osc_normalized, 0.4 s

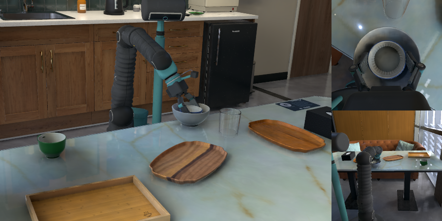R 451 422 53, 13 60 -79, 98 -20 0, 87. Camera 2038 655 591, -93 -20 -32, -22 97 5

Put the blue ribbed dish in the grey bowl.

[-0.002, -0.002, -0.010, 0.004, -0.002, -0.003, -1.00]
